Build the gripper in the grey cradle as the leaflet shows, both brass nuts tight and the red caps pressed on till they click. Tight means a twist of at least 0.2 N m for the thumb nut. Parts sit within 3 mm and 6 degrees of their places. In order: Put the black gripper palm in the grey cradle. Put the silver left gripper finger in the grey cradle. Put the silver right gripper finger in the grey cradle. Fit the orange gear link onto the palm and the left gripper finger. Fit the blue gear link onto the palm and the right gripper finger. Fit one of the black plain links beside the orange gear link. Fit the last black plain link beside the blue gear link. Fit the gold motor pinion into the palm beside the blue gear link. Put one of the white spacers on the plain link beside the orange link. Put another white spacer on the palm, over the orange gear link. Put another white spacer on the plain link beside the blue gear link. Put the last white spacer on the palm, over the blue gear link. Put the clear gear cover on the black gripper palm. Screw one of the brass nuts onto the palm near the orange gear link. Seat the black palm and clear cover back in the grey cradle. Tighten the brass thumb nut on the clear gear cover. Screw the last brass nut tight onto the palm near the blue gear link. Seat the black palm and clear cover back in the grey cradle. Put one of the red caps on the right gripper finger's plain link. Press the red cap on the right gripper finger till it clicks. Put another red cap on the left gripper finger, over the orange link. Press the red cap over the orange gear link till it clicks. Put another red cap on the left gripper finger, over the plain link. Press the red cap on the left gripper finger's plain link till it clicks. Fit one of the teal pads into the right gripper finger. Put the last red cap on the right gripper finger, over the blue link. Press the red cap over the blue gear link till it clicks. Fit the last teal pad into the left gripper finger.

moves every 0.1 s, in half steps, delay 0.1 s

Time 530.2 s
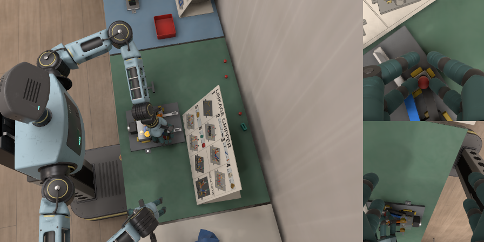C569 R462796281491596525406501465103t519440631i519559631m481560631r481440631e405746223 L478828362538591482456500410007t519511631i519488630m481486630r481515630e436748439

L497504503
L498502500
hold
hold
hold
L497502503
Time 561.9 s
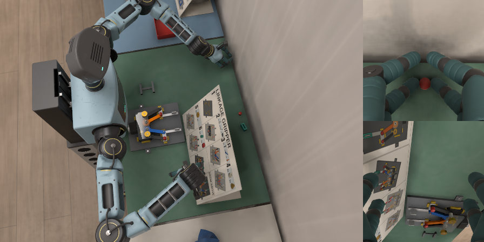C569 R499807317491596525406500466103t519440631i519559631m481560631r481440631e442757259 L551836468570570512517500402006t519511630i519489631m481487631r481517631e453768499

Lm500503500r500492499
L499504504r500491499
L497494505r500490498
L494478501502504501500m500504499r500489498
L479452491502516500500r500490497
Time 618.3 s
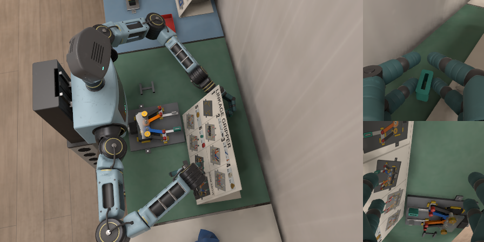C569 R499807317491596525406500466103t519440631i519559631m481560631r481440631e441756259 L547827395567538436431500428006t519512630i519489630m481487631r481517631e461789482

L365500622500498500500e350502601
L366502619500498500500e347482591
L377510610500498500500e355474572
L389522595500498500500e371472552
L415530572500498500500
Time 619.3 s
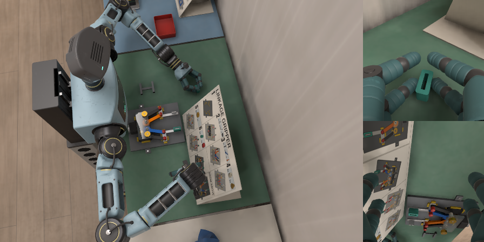C569 R499807317491596525406500466103t519440631i519559631m481560631r481440631e442756259 L513833427569538438433500426006t519512630i519489630m481487631r481517631e419787507

hold
hold
hold
hold
L500500500
hold
hold
L498500500
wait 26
L498504500
L498506500
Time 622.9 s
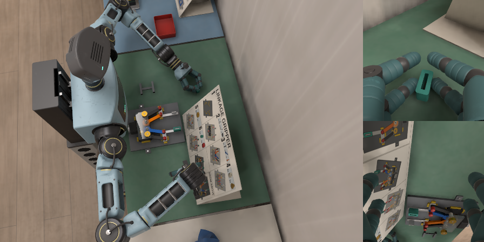C569 R499807317491596525406500466103t519440631i519559631m481560631r481440631e442756259 L513833427569538438433500426006t519512630i519489630m481487631r481517631e419787507

L498508500
L498508500
hold
hold
hold
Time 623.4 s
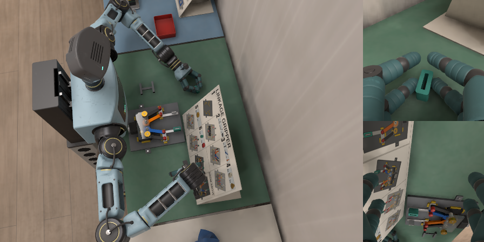C569 R499807317491596525406500466103t519440631i519559631m481560631r481440631e442756259 L513835427569538438433500426006t519512630i519489630m481487631r481517631e419788506

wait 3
Lt500501500i500498500m500501499r500498499
Lt500505501i500494501m500497500r500501500
Lt500508501i500491501m500493500r500503500
Lt500508501i500492501m500493500r500504500
hold
hold
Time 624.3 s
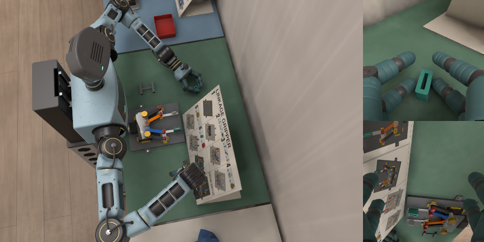C569 R499807317491596525406500466103t519440631i519559631m481560631r481440631e442756259 L513835427569538438433500426021t519519631i519482631m481482631r481519631e419788506

hold
Li500499500
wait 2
L500498498502502501500
L500498498508504506500
L501496496514508515500
L503496495522512523500e550452510
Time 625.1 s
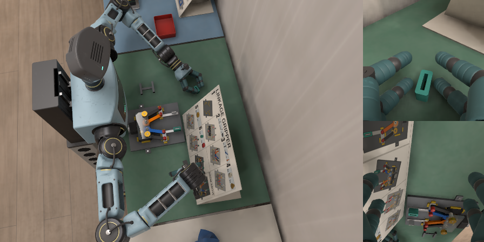C569 R499807317491596525406500466103t519440631i519559631m481560631r481440631e442756259 L513835427568539438433500426026t519521631i519479631m481479631r481521631e420787507

L503496495529516528500
L503496495535520533500
L500496492537522534500
L500496492540524536500
L500498490541524533500
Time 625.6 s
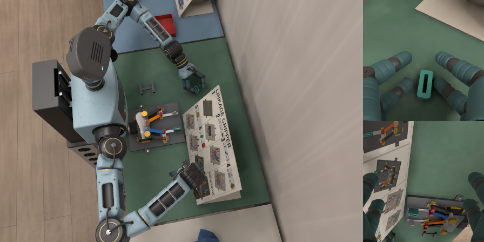C569 R499807317491597525406500466103t519440631i519559631m481560631r481440631e442756259 L514835426550564443424501435026t519521631i519479631m481479631r481521631e430779507

L502500491541522531500
L502502491540514529500
L502502493538508528500
L503502495530502522500
L501500498522500515500
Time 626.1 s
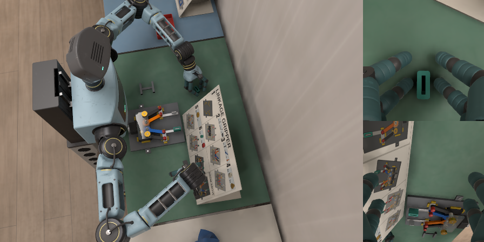C569 R499807317491597525406500466103t519440631i519559631m481560631r481440631e442756259 L514836425530585456417500444026t519521631i519479631m481479631r481521631e444777503

hold
hold
L498498500
hold
hold
Lt500495500i500505500m500505500r500494500
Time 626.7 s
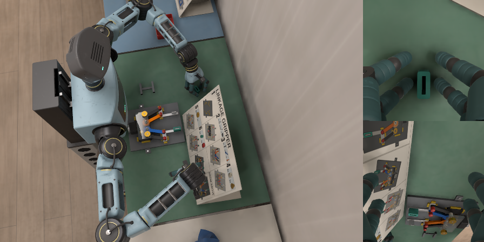C569 R499807317491596525406500466103t519440631i519559631m481560631r481440631e441756259 L514836424524590465417500444026t519521631i519479631m481479631r481521631e449777500

Lm500509500r500490500
Lt500495500i500505500m500504500r500495500
Lt500495500i500505500m500504500r500495500
Lt500495500i500505500m500499500r500499500
Lt500499499i500502499m500502499r500497499
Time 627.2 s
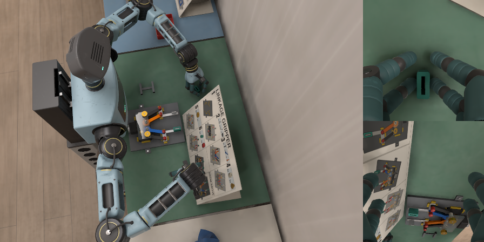C569 R499807317491596525406500466103t519440631i519559631m481560631r481440631e441756259 L514836424524590465417500444013t519514631i519485631m481485631r481515631e449777500

Lt500500499i500502499m500504499r500496498
Lt500498499i500503499m500506499r500494498
Lt500498500
L496498501
hold
hold
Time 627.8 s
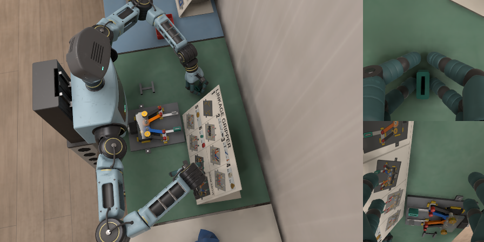C569 R499807317491596525406500466103t519440631i519559631m481560631r481440631e442756259 L514836424524590465417500444006t519511630i519489630m481485631r481514631e449777500

hold
hold
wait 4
L498490500
L495478497500496500500
L484458485500482500500
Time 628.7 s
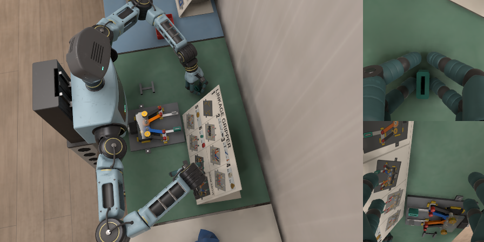C569 R499807317491596525406500466103t519440631i519559631m481560631r481440631e441756259 L514836424524590465417500444005t519511630i519490630m481485631r481514631e449777500

L470442470500464500500e508478500
L450438446500438500500
L430448424500414500500
L413466404500398500500
L406480391500388500500
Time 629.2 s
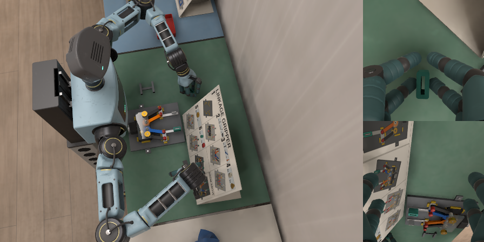C569 R499807317491597525406500466103t519440631i519559631m481560631r481440631e442756259 L506826416534591476442500419005t519511630i519490630m481485631r481514631e452774498

L408488393500388498500
L417492405499396496500e600534346
L435498427499416496500e576512366
L453504452500440498500e553492396
L471506474500464498500
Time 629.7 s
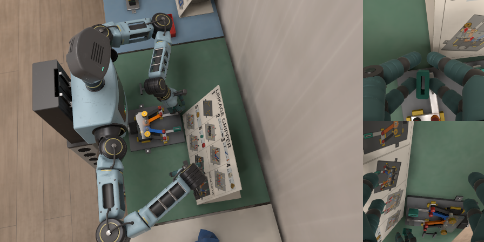C569 R499807317491596525406500466103t519440631i519559631m481560631r481440631e442756259 L490824398542591503506500400005t519511630i519490630m481485631r481514631e471780474

L485504489500482500500
hold
hold
hold
hold
L500504500502498501500e504492493
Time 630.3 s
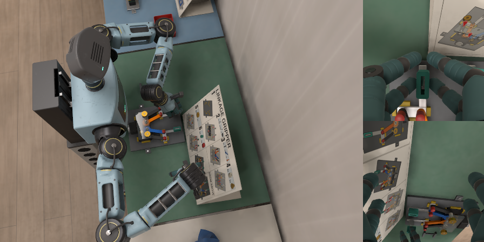C569 R499807317491596525406500466103t519440631i519559631m481560631r481440631e442756259 L488825395542591508518500402005t519511630i519490630m481485631r481514631e475779467

L500506500505496503500e509484487
L500508500
L500508500504498501500e509482494
L498508500e507482494
L499506502e507474496
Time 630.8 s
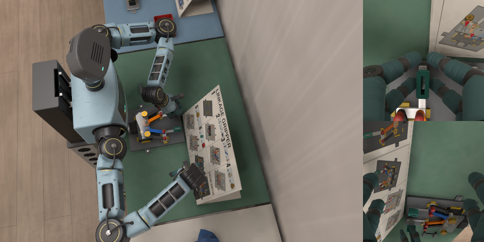C569 R499807317491596525406500466103t519440631i519559631m481560631r481440631e442756259 L488826395540591511519503402005t519511630i519490630m481485631r481514631e476777465

L499504502e506476499
L499504502e504480501
L499504502e502488501
Le502492500
hold
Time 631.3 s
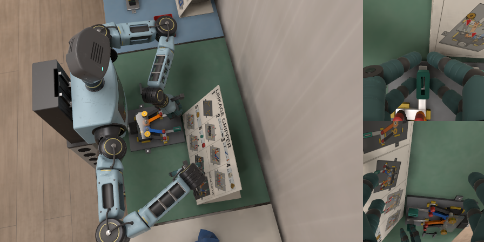C569 R499807317491596525406500466103t519440631i519559631m481560631r481440631e442756259 L488827395540591511519504402005t519511630i519490630m481485631r481514631e477773465

hold
hold
L499500502
L499498502498500500500
hold
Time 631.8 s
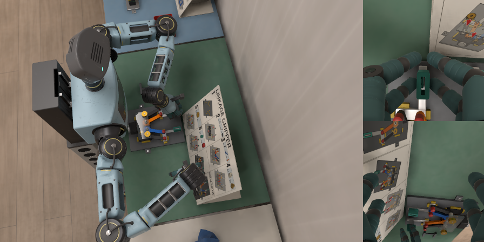C569 R499807317491596525406500466103t519440631i519559631m481560631r481440631e442756259 L488827395540591511520504402005t519511630i519490630m481486631r481514631e477772465

L497496503
L497494503498500500500
L499494502
L499494502498500500500
hold
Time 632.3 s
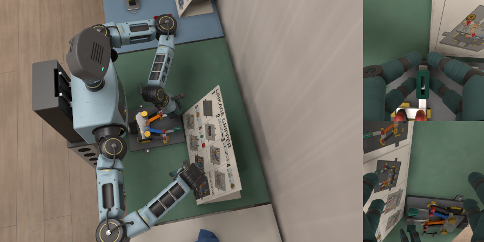C569 R499807317491596525406500466103t519440631i519559631m481560631r481440631e442756259 L488826395540591510519502402005t519511630i519490630m481485631r481514631e477772465

hold
hold
L498502500
L498504500
L498508500
hold
